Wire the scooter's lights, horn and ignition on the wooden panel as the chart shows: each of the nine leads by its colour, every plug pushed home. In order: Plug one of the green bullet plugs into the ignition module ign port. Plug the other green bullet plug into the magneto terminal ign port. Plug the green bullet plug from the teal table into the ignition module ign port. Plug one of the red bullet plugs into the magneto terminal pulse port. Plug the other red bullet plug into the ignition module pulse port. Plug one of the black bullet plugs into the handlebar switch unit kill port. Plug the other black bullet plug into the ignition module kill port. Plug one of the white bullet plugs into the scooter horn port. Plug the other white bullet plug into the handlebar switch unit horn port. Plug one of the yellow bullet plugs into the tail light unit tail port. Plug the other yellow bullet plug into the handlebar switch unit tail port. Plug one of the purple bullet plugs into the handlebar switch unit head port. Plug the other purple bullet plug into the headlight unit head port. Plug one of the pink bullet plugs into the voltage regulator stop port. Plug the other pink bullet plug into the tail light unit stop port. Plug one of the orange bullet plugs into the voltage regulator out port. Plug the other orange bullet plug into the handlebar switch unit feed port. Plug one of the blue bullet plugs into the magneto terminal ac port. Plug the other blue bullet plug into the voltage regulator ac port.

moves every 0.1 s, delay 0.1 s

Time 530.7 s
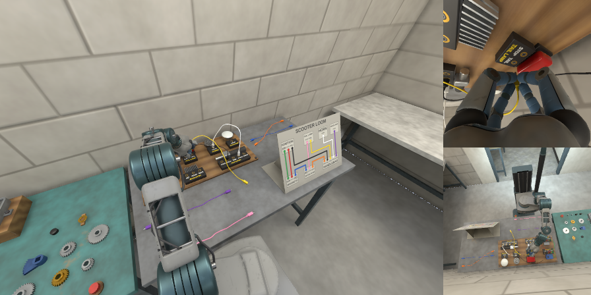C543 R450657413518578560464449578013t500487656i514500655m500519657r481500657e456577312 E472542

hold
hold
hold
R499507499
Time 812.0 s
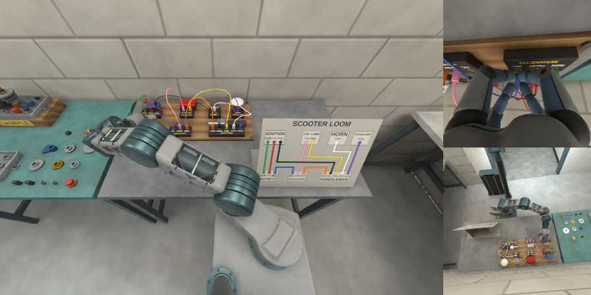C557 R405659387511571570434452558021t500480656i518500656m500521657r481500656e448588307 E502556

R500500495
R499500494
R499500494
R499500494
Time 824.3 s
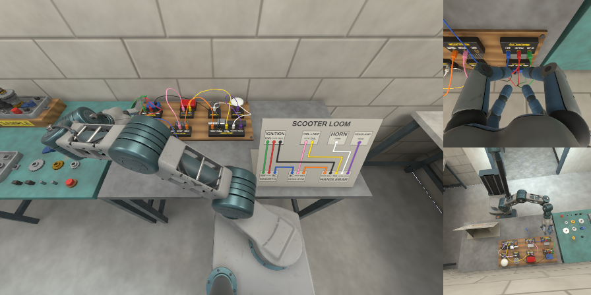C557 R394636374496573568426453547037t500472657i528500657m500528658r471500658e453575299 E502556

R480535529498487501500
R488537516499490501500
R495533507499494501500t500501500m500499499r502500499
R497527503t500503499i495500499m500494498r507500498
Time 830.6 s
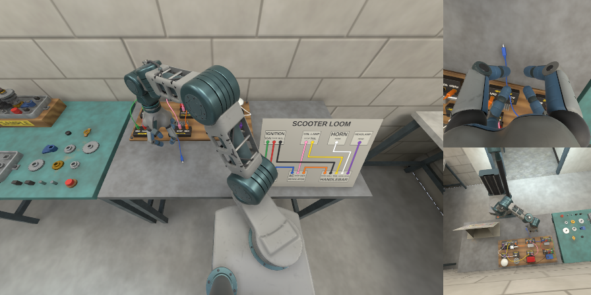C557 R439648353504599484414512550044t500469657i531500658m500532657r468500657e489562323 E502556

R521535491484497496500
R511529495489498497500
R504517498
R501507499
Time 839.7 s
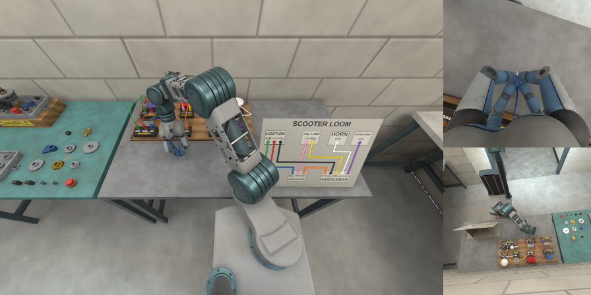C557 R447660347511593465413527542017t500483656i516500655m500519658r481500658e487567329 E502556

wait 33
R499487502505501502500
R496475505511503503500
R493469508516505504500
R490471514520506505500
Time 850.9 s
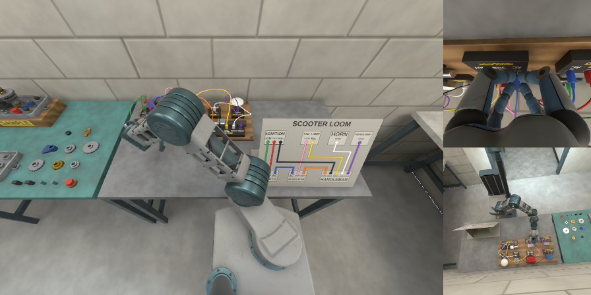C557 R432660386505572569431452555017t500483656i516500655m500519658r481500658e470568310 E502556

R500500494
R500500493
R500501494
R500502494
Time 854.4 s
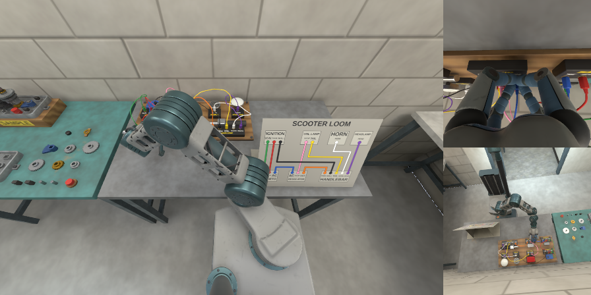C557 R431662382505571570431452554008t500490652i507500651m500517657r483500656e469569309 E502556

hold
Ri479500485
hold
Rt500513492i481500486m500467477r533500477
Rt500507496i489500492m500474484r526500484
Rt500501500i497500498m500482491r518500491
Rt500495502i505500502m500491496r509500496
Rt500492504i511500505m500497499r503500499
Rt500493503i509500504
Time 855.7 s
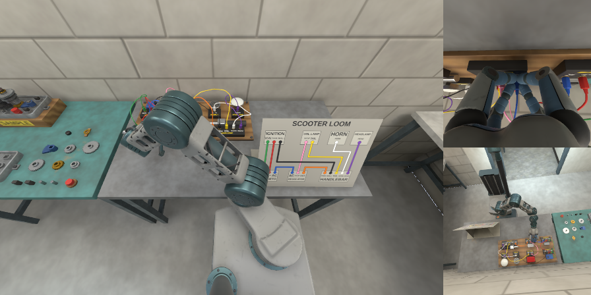C557 R431662382505571570431452554009t500489652i508500651m500517657r483500657e469569309 E502556

R500500500t500513492i480500485
Rt500513492i480500486m500465476r534500476
hold
Rt500514492
R500501500t500510494i484500489m500470480r530500480
R500502501t500499500i499500498m500485491r515500491
R500503501499500500500t500486504i515500505m500503499r497500499
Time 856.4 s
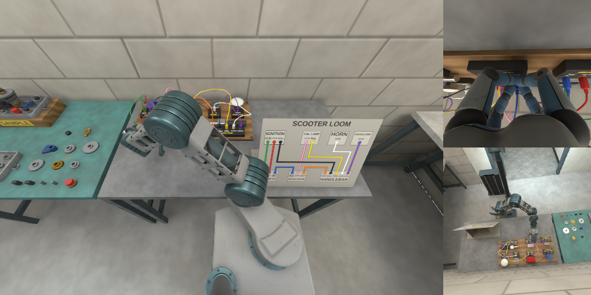C557 R431662382505571570431452554009t500489652i507500650m500517656r483500656e469569308 E502556

Rt500483505i520500507m500508501r492500501
Rt500485505m500509501r491500501
R501503500t500485506i514500505m500508502r492500502
Rt500486506i513500505m500503501r497500501
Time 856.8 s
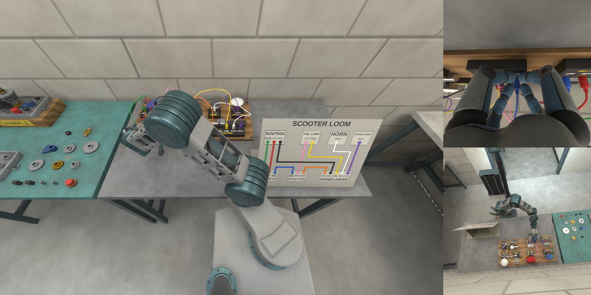C557 R431661382505572570432451554024t500482654i518500654m500525657r475500657e469568309 E502556

R501505500t500485506i513500505
R502505500t500485506i514500506m500499500r501500500
R502505500t500484506i514500506
R501503501t500484506i515500506r501500500
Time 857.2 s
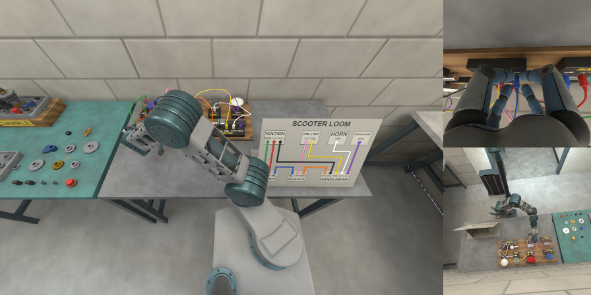C557 R431661382504571570432451554028t500480655i520500655m500526658r474500658e469568309 E502556

R501499503499500500500t500483506i515500506
R501496505i514500505
R502495507500500501500t500491504i508500504m500498500r502500500
R501496506t500506500i493500500m500494500r506500500
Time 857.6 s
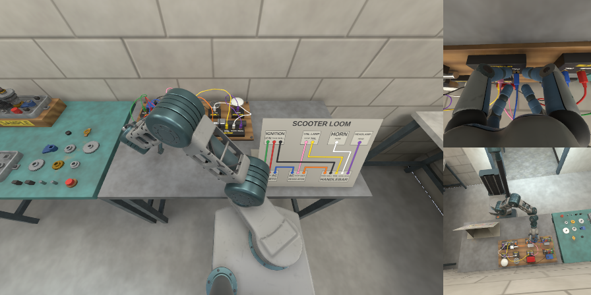C557 R431658383504572569432451554038t500469660i531500660m500526658r474500658e471567309 E502556

Rt500512498i488500498
Rt500514497i486500497m500494500r506500500
Rt500510498i490500498m500494500r506500500
Rt500505498i493500497m500496498r504500498
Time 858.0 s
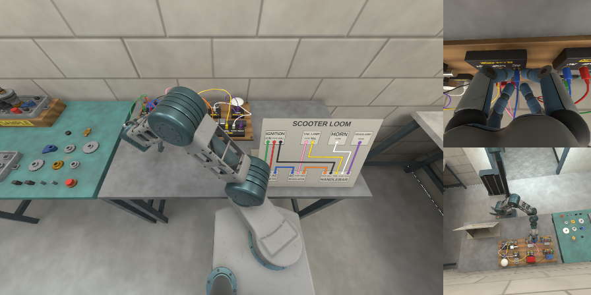C557 R431658384504572570432451554020t500481658i520500659m500520658r480500658e472567309 E502556

Rt500507497i488500495m500490496r510500496
Rt500501500i499500500m500498500r502500500
Rt500502499i497500499m500497499r503500499
Rt500505498i492500496m500492496r508500496
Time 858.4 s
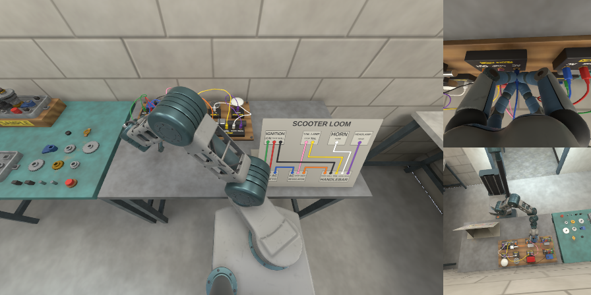C557 R431658384504572570432451554012t500485657i514500657m500516657r484500657e472567309 E502556

R500502500t500508496i487500493m500487493r513500493
R500503500i490500495m500489495r511500495
R500505500t500505497m500490495r510500495
R500508501t500504498i493500496
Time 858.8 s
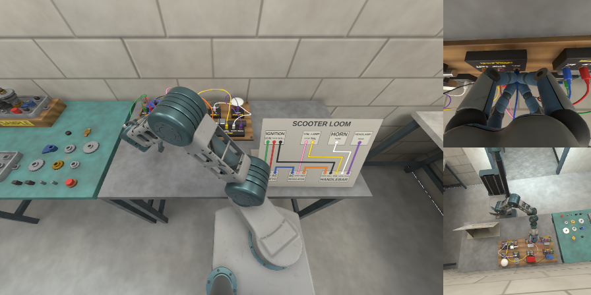C557 R431658384503572570432450554008t500488656i512500656m500515656r485500656e471567309 E502556

R501510501i493500497m500491496r509500496
R501511501m500490495r510500495
R501511501t500504498i492500496m500489495r511500495
R500511501
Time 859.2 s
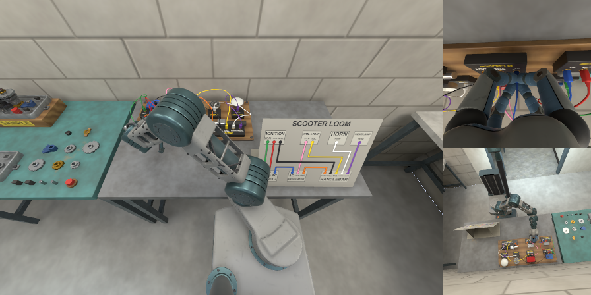C556 R431660385503571570432450554007t500489655i511500655m500515656r485500657e470568310 E502556

R500511501t500502499i495500497m500492496r509500496
Rt500501500i497500499m500494497r507500497
Rt500494501i505500500m500501499r500500498
Rt500488502i513500502m500509500r493500500
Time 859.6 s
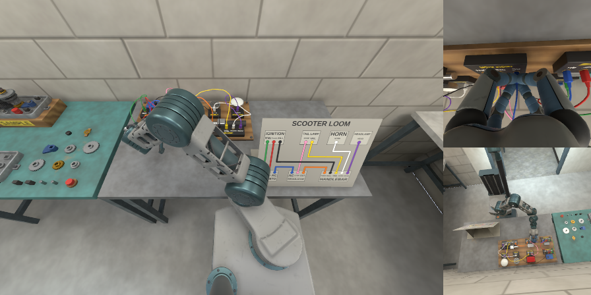C556 R431660385503571571433449554007t500489655i511500655m500515656r484500657e470568310 E502556

Rt500487502i514500502m500510501r491500500
Ri511500502m500509501r493500501
Rt500489503i511500503m500505501r494500501
Rt500488504i511500504m500502500
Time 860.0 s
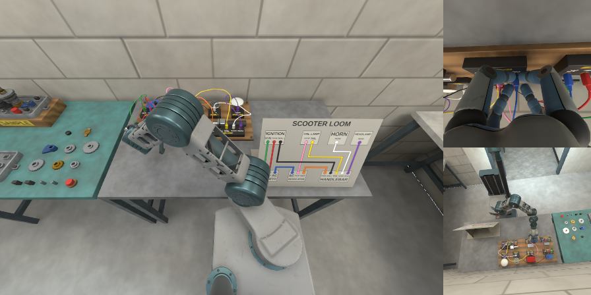C557 R431661384503571570432450554024t500482654i518500654m500525657r475500657e470568310 E502556

Rt500487505i512500505
R501504500t500487505i513500505m500499500
Rt500486505i514500505
R502504500t500485505i514500505
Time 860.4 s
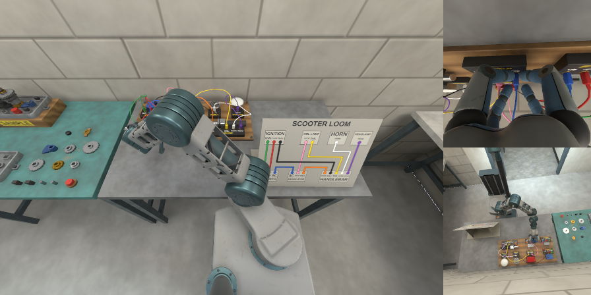C557 R431661385503571570432450554028t500479655i521500656m500526657r473500658e470568310 E502556

R502503500t500485505i515500505
R501501500t500486505r500500501
R501500500t500487504i513500504r501500500
R501497500t500488504
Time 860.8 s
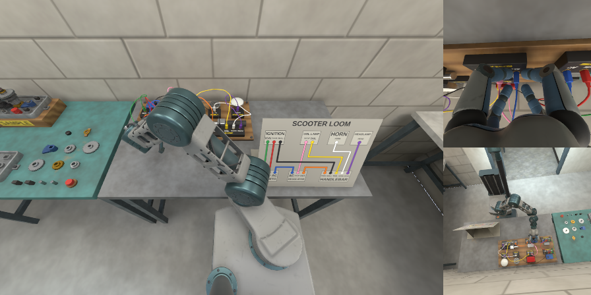C557 R431659385503571570432450554033t500473658i527500658m500525657r473500658e471567309 E502556

R501494500t500491503
R501490494i504500501r501500500
R500486485t500499500i493500498
R498481475t500508497i491500497
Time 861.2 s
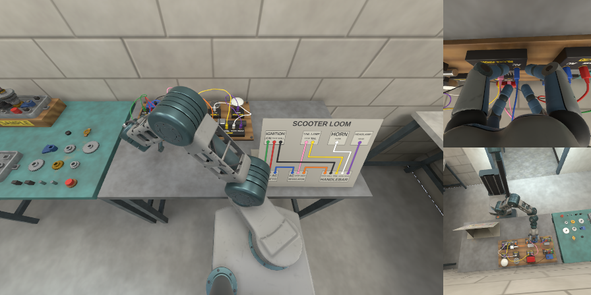C557 R432656383503572569432451554043t500464661i535500660m500525657r474500658e473565307 E502556

R498477468t500510497i492500497
R498474463
R498472460t500504499
R498478469i499500500
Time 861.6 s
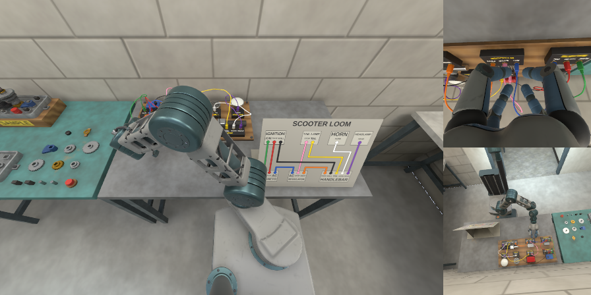C557 R431646369503572570432450554033t500473658i527500657m500525657r474500658e478558297 E502556

R499490485i499500500
hold
hold
R500499500499500500500t500499500i501500500m500501500r499500500
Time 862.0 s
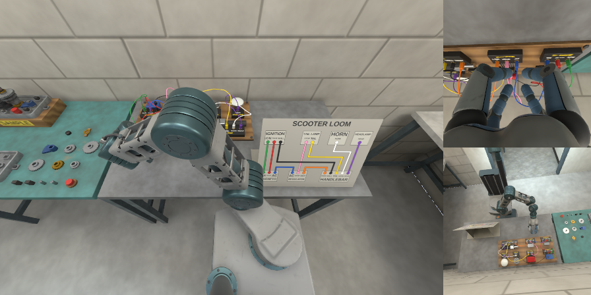C557 R430642363503572570432451554032t500474658i526500657m500525657r475500658e479557295 E502556

R501493500495498504500t500487500i513500500m500513500r487500500
R502488501491495508500t500481500i519500500m500519500r481500500
R504485501487493512500
R504485500484491514500
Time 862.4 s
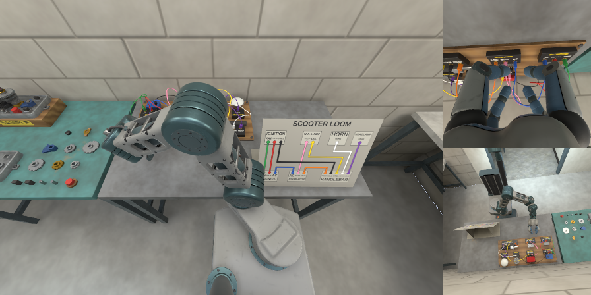C557 R431639363495577563433450555059t500460658i539500658m500538658r462500658e491554298 E502556

R504484500482490515500
R505482500481490514500i501500500
R506480499480490514500
R507478498480489513500
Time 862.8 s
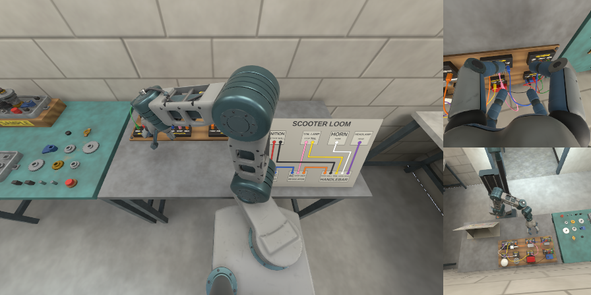C557 R432632362471587540436451559070t500455658i545500657m500544657r456500658e511551303 E502556

R509475498480488511500
R511471497479488509500
R513467495481488505500
R514464493483487500500
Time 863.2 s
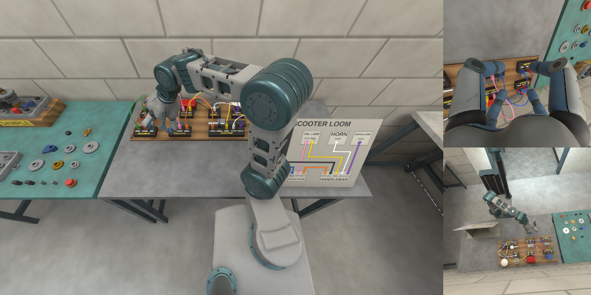C557 R435621359455589509433459562070t500455658i545500657m500544657r455500658e519551310 E502556

R514467492489489495500
R514474493496495490500
R510476491501499487500
R508478492505502485500
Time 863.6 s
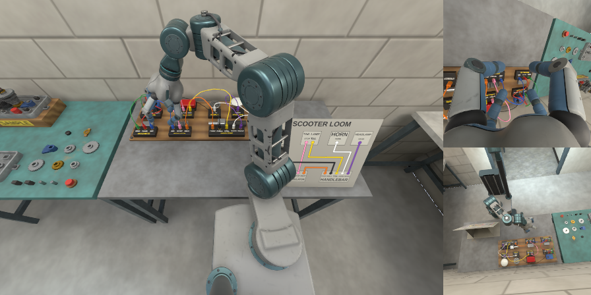C557 R441607355462592495423472558070t500455658i545500657m500544657r455500658e514554318 E502556

R507485496509507483500
R506489495511511483500
R504491493512513484500e481504498
R501494496512514486500e481506500
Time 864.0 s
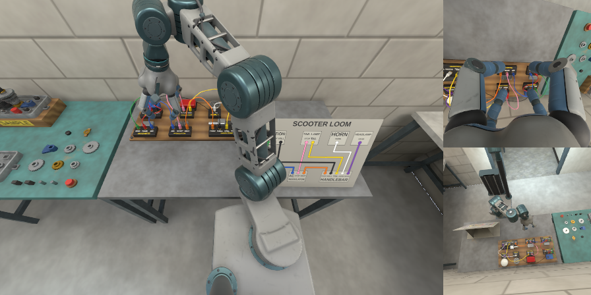C557 R444600354484598510425482564070t500455658i545500657m500544657r455500658e504555317 E502556

R500498499509512489500
R499499498506508492500
R500499499503504496500
hold
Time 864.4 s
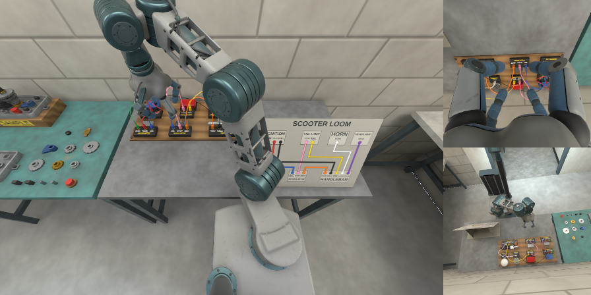C557 R445599353501597522433484572070t500455658i545500657m500544657r455500658e499556316 E502556

R500500500
hold
hold
hold
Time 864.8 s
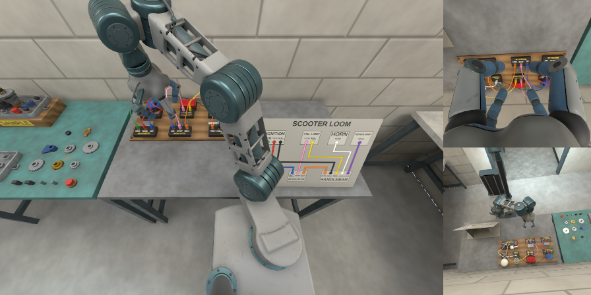C557 R445599353501597523433484572070t500455658i545500657m500544657r455500658e499556316 E502556

hold
hold
hold
hold
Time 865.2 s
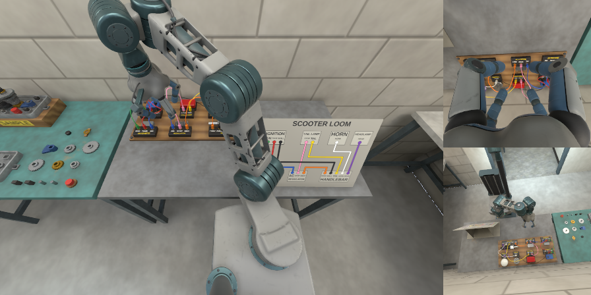C557 R445599353501597523433484572070t500455658i545500657m500544657r455500658e499556316 E502556

hold
hold
hold
hold
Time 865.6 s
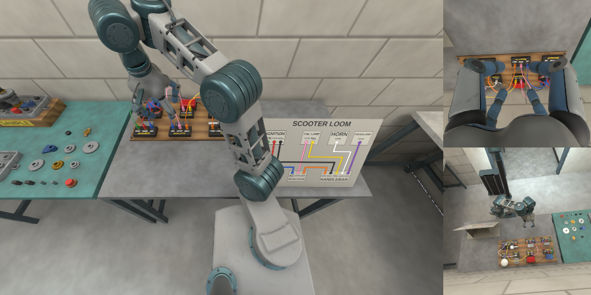C557 R445599353501597523433484572070t500455658i545500657m500544657r455500658e499556316 E502556

done
